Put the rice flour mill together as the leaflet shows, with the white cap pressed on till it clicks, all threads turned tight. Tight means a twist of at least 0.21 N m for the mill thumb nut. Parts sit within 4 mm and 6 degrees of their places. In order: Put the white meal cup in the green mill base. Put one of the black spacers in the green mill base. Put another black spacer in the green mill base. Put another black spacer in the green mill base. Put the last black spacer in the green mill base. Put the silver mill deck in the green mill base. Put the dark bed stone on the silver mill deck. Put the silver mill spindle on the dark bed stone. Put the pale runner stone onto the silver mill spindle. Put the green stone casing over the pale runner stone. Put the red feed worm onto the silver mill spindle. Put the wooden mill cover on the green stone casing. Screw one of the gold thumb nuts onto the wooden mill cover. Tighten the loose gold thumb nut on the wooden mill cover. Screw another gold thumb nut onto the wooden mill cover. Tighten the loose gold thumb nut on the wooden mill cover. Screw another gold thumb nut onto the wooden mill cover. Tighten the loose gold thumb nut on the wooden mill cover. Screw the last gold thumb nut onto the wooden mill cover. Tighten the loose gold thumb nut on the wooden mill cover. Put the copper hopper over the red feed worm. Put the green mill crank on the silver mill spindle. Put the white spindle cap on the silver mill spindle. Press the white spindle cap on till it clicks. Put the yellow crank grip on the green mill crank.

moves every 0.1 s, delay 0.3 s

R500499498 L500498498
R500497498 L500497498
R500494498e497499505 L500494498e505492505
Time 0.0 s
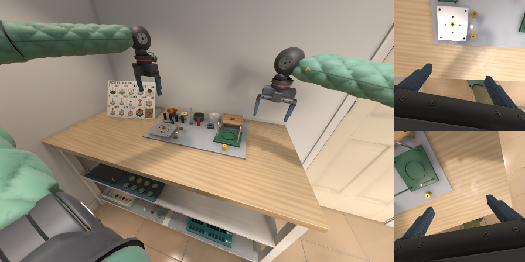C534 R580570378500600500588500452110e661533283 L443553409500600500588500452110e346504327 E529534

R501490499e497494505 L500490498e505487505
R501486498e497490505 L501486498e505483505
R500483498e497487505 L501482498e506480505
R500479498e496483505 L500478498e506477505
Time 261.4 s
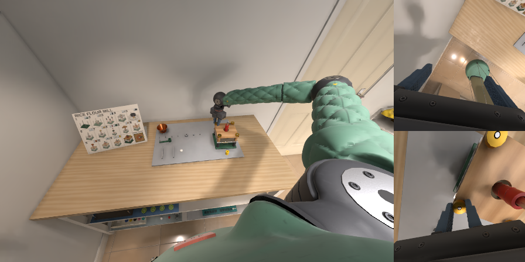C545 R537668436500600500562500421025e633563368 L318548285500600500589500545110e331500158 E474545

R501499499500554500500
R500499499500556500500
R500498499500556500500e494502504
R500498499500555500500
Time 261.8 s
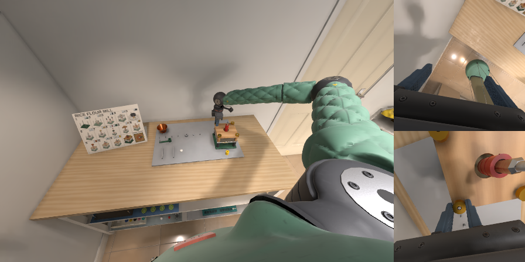C545 R537668436500600500488500401025e634564368 L318548285500600500589500545110e331500158 E474545

R500498499500555500500
R501498499500555500500e494504504
R501498499500554500500
R500498499500554500500
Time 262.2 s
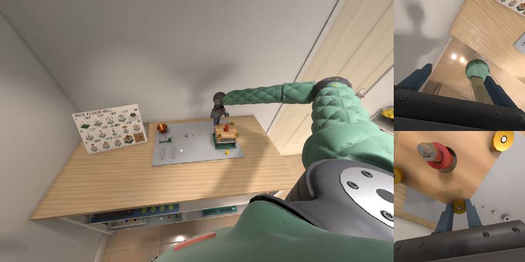C545 R537668436500600500417500444025e634565368 L318548285500600500589500545110e330500158 E474545

R500498499500554500500e493502505
R500498499500555500500
R500498499500555500500
R500498499500551500500
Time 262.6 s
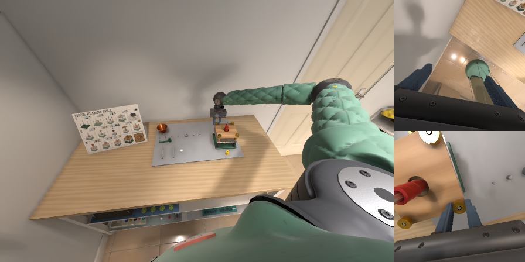C545 R537668436500600500403500522025e634566367 L318548285500600500589500545110e331500158 E474545

R501498499500532500500e493501505
R501498499500512500500
hold
hold
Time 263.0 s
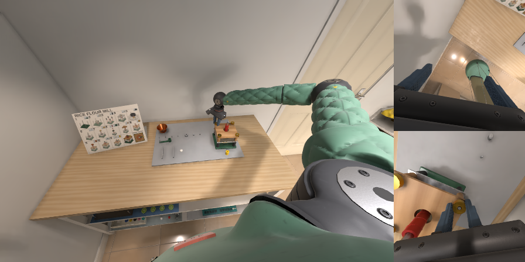C545 R537668436500600500445500583026e634566367 L318548285500600500589500545110e331500158 E474545

R500499499500501500514
hold
hold
hold
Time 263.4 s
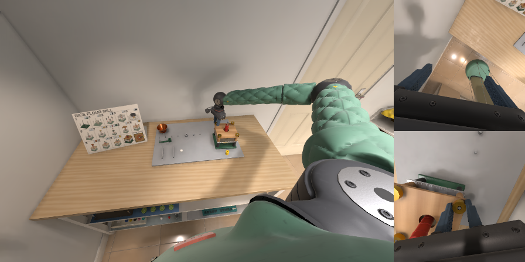C545 R537668436500600500448500586031e634566367 L318548285500600500589500545110e331500158 E474545

R501496499
R498485500
R491475500
R474479502500499500500
R458488504500498500540
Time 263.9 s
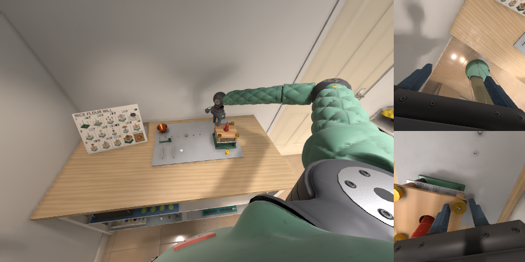C545 R537667436500600500449500586040e634565367 L318548285500600500589500545110e331500158 E474545

R449496506500498500540e457504527
R448502506500499500540e453506527
R449505505500499500540e452508525
R450507504500498500539e451509523
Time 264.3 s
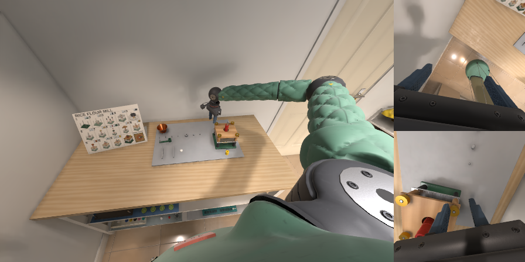C545 R523660438500600500447500585040e623565375 L318548285500600500589500545110e330500159 E474545

R451507504501498500500
R451508504
R451509505500499501500
R451511505500498501500
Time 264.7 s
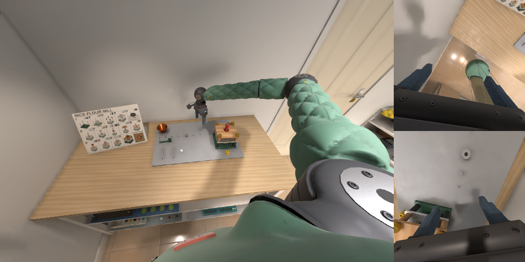C545 R501663440500600499445501584098e605568383 L318548285500600500589500545110e331500157 E474545

R451512505
R450512506501498500500e442512511
R452511506
R452512505
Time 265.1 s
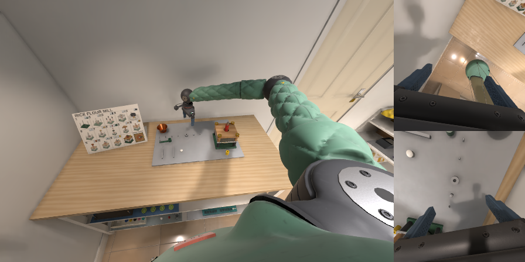C545 R479668442500600499444500583106e585573389 L318548284500600500589500545110e331500158 E474545

R454512504500499500500
R453512504500498500500
R452513505501498501500
R454513506501498501500
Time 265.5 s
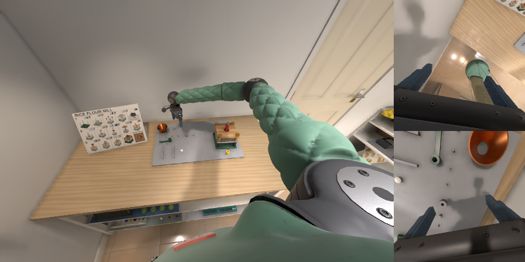C545 R457674444500600500442500582106e563578391 L319548284500600500589500545110e332500157 E474545

R459511504
R465510503
R481505502
hold
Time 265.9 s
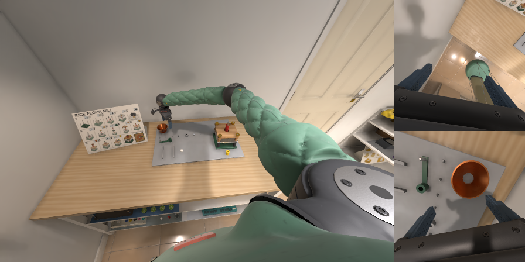C545 R436680447500600499440500580106e541584389 L319548284500600500589500545110e332500157 E474545

hold
hold
R502498499500499500500
hold
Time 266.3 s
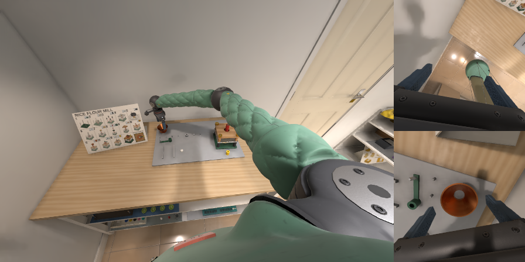C545 R429682447500600500440500580106e536585388 L320548284500600500589500545110e333500157 E474545

R500504500
R501512500
R502516499
R503515499
